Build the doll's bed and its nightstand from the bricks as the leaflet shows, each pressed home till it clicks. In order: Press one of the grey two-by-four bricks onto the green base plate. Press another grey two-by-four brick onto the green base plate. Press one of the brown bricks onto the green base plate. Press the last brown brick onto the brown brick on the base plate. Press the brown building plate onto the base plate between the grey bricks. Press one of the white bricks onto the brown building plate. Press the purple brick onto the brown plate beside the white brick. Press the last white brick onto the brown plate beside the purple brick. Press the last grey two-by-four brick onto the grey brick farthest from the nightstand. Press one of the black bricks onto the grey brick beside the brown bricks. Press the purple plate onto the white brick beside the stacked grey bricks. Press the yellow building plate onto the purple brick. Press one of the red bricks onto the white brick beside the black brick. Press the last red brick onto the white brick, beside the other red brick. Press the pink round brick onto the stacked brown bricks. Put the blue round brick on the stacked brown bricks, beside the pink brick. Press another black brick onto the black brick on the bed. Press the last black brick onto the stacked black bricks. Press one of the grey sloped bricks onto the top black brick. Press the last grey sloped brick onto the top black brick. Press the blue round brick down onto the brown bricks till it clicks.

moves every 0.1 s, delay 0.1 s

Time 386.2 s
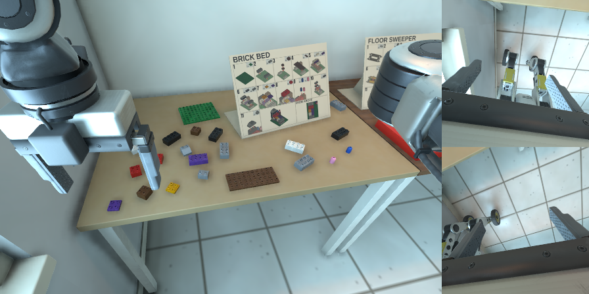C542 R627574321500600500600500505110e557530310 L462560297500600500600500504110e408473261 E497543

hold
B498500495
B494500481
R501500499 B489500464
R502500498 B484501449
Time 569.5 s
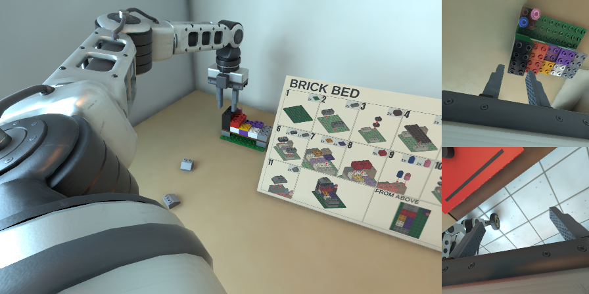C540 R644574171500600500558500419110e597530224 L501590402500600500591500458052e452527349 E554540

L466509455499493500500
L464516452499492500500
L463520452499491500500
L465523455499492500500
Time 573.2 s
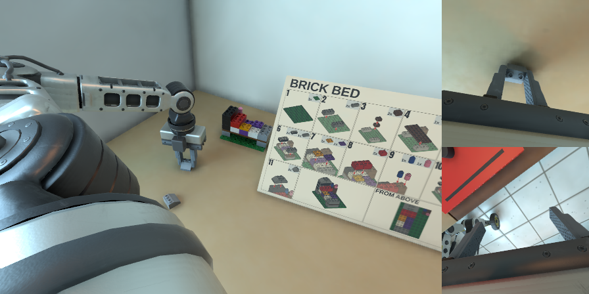C540 R644574171500600500558500419110e597530224 L474615367500600500597500477030e416538330 E554540

L518468522500504500500
L526467533500506500500
L531468539500507500500
L533469541500508500500
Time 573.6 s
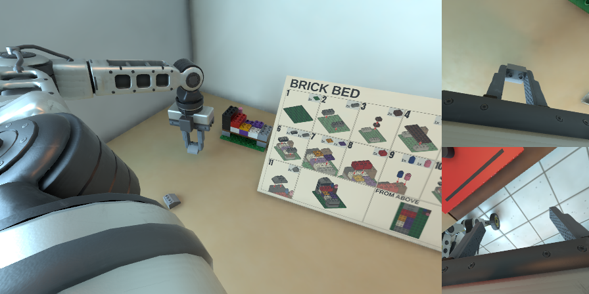C540 R644574171500600500558500419110e597530224 L482603376500600500596500472030e423536335 E554540

L534471543500508500500
L535474544501508500500e551478522
L534479543501507500500
L530484540501506500500
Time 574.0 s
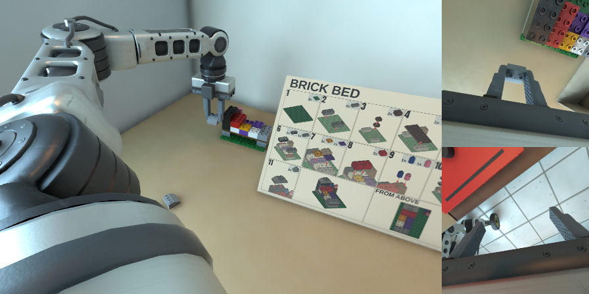C540 R644574171500600500558500419110e597530224 L496590394500600499592500460030e443528347 E554540

L520501527501504500500
L510513514501502500500
L503512506
hold
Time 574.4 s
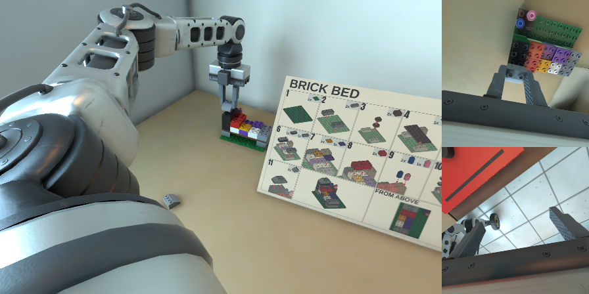C540 R644574171500600500558500419110e597530224 L506589406500600499589500454030e461526351 E554540

hold
hold
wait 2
L499503500
L499506500
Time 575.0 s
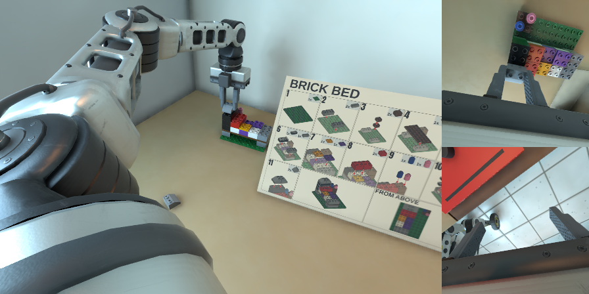C540 R644574171500600500558500419110e597530224 L506590407500600500589500454030e461526351 E554540

L500507500
L500505500
L500506500
L500509500
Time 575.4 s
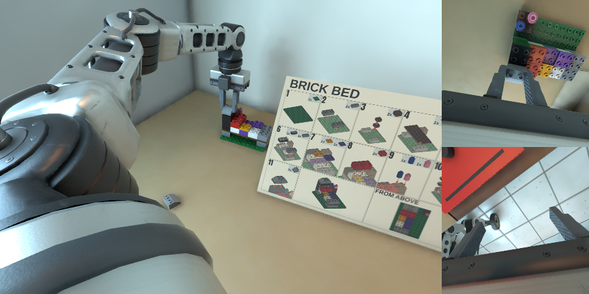C540 R644574171500600500558500419110e597530224 L506592407500600500589500454030e461527351 E554540

L500514500
L500518500
L500519500
L499514500
